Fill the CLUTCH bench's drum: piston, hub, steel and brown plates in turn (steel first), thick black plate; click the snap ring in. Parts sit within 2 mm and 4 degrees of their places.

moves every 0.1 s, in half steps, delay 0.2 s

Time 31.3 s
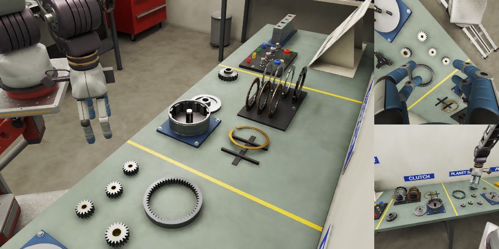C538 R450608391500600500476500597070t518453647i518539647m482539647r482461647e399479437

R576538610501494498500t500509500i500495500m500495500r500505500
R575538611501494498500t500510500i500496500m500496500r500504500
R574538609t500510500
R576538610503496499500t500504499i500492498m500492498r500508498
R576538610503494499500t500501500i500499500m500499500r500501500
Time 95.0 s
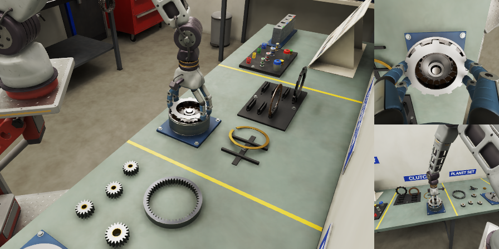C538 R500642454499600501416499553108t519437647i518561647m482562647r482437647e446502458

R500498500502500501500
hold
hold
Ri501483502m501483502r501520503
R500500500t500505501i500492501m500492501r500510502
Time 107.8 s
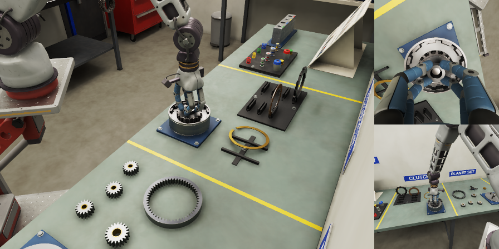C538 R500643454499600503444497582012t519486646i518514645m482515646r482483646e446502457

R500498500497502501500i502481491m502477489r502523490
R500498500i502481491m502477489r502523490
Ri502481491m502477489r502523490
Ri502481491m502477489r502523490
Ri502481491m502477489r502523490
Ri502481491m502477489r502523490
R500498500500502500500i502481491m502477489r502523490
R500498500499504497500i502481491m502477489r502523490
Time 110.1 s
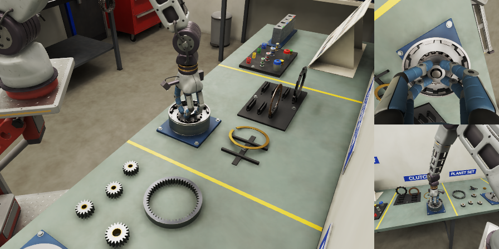C538 R500645454501600501448500586012t519486646i518514645m482515646r482483646e447504458

Ri502481491m502477489r502523490
R500498500i502481491m502477489r502523490
Ri502481491m502477489r502523490
Ri502481491m502477489r502523490
Ri502481491m502477489r502523490
Ri502481491m502477489r502523490
Ri502481491m502477489r502523490
R500500500t499508497i502488495m502486494r502514495
Rt500501499i500498499m500497499r500503499
Rt500499500i500501500m500501500r500499500
hold
Rt500499500
Ri500501500m500501500r500499500
Rt499496500i500504500m500503500r500497500
Rt499493500i500507500m500505500r500495500
Rt499493500i500508500m500506500r500494500
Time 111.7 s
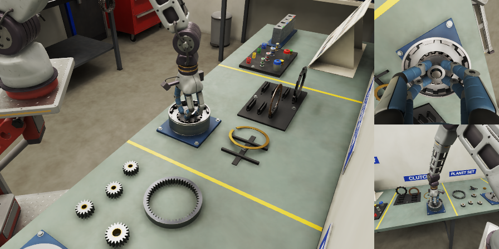C538 R500646454501600501448500586016t519483646i518516646m482518646r482481646e447504458

Ri500505500m500503500r500497500
Rt500499500i500502500r500500501
Ri500500501r500502500
hold
Rt500501501r500501500
Ri500499500
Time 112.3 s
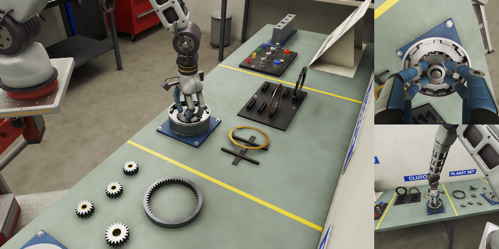C538 R500646454501600501448500586031t518476646i518524646m482523646r482477647e447504458

Rt500498500i500502500m500502500r500498500
R498490499498498499500t500494500i500506500m500505500r500494500
R499476502496494500500t500491500i500509500m500509500r500491500
R504460505488488501500t500490500i500511500m500511500r500489500
R512450507479484500500t500489500i500511500m500512500r500488500
R521454511472478501500t500489500i500512500m500512500r500488500
R532466517466472500500t500488500i500512500m500512500r500488500
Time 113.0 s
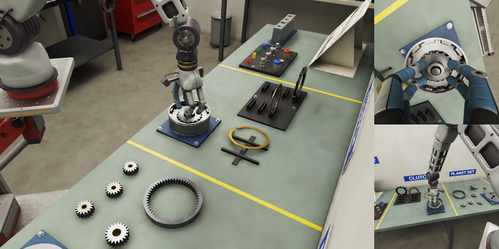C538 R500642454501600497445503583047t519469647i518531647m482531646r482469647e445502459

R539478520463470501500t500489500i500512500m500512500r500488500
R541480521462468500500t500489500i500512500m500512500r500488500
R543482521460468499500t500489500i500512500m500512500r500488500
R544484523460468499500t500488500i500512500m500512500r500488500
R543486522462468500500t500488500i500512500m500512500r500488500
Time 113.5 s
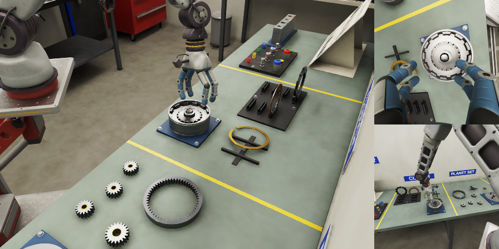C538 R508633457504595470427523565081t519451647i518548647m482548647r482452647e444501471

R543484521462468500500t500489500i500511500m500511500r500489500
R542484520460468499500m500508500
R543484522460468499500
R543488522462468500500
R543494521462468500500
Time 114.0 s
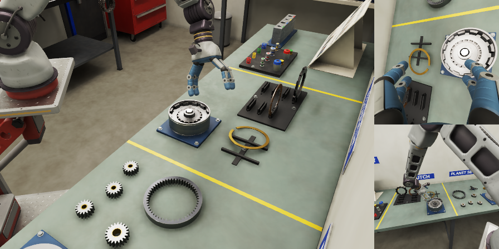C538 R519628461516580442413540531116t519434647i518566647m482566647r482434647e448507483

R547504518462466500500
R550514517462466500500
R554522517462468500500
R555528515460468499500
R555530515460468499500
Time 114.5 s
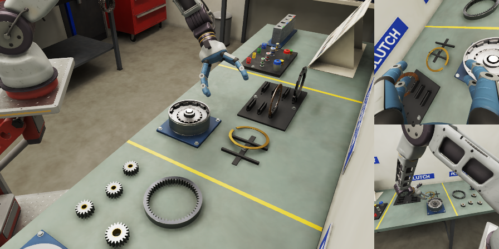C538 R531627466535558426410543491118t519433647i518567647m482567647r482433647e454517493

R555530515462466500500
R557530516462466498500
R556530514462468498500
R556530514462468500500
R557528512462468500500
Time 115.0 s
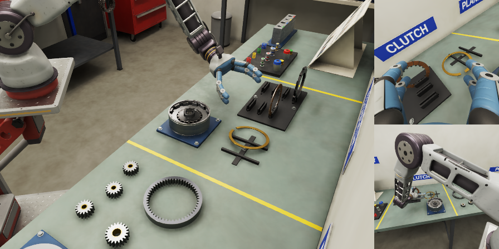C538 R546633470556532424418533453118t519433647i518567647m482567647r482433647e462534499

R555532511462466500500
R556536509462466500500
R555538502466470500500
R554536492471476499500
R547524484482484500500
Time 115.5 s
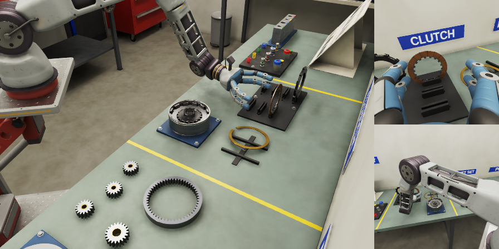C538 R561641473576509436435511425118t519433647i518567647m482567647r482433647e469553498

R540512480491492500500
R530502482
R521502486
hold
hold
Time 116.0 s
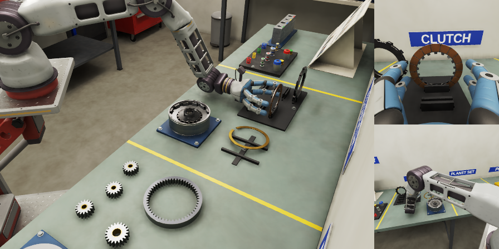C538 R573646470583500445445500417118t519433647i518567647m482567647r482433647e473565492

R500500500
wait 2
Rt500503500i500498500m500497500r500502500
Rt500506500i500496500m500495500r500504500
hold
Ri500497500m500496500r500504500
Rt500497500i500500499m500501500r500499500
Rt500502501i500494501m500493502r500506501
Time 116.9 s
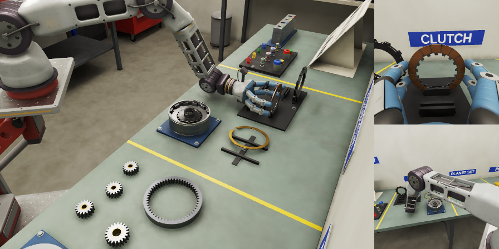C538 R574646469583500445445500417110t519437647i518564647m482564646r482437647e473565491

Rt500508501i500487502m500485502r500513502
Rt500513502i500481503m500479503r500520503
R500498500
R500492500m500481502r500520502
R497478501502500501500
R495458502504504500500
R486442506512510502500
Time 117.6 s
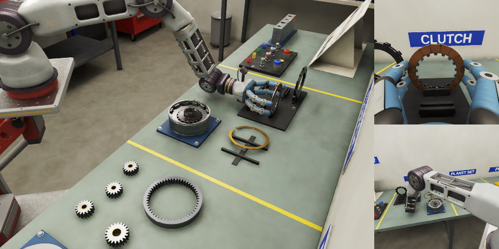C538 R574645469583500445445500417107t519438647i518561648m482561647r482437647e473564491

R470436509527518505500
R451438508538526509500
R436450502546534511500
R424462494550538513500
R418470489553540512500
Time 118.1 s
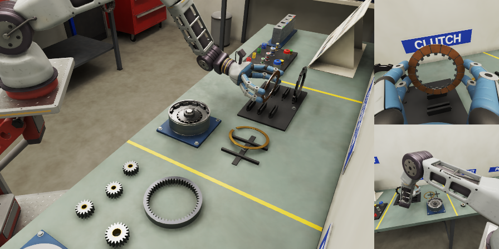C538 R566631470575515436434513426107t519438647i518561648m482561647r482437647e469547494

R416472483554540513500
R417474481554540513500
R418476480554538513500
R418478480554538513500
R415482476554540513500
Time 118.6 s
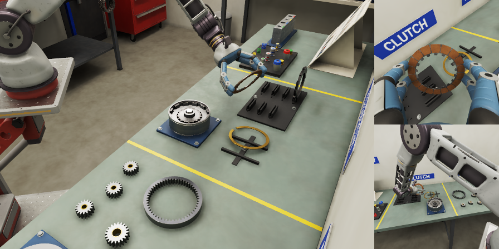C538 R545625467549553430413532463107t519438647i518561648m482561647r482438647e457522493

R417492472553540514500
R416508470553538514500
R417522468554538513500
R416532467553540512500
R417538465552540514500
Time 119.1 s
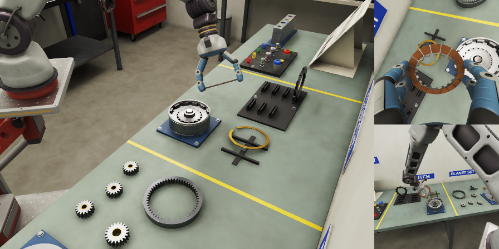C538 R523624461522585451405529508107t519438647i518561648m482561647r482438647e446504481

R419542464552538514500
R429544467551534511500
R445546476543530509500
R466546482530520507500
R484542492518512505500
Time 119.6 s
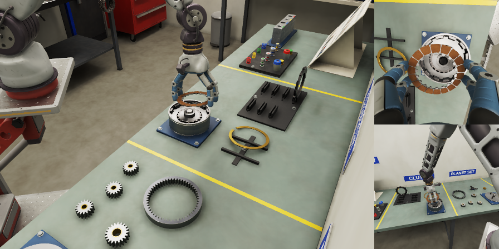C538 R503634455503599489412508547107t519438647i518561648m482561647r482438647e442498465

R495530497
R498516499
hold
hold
hold
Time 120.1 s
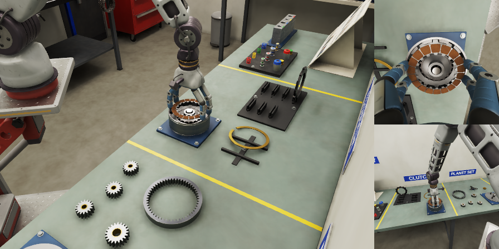C538 R500642454500600500416500554107t519438647i518561647m482561647r482438647e445502459

R500498500502500501500
R500498500504500502500
hold
hold
Rt499508501i500488501m500486501r500515502
Rt500503501i500496501m500495501r500505501
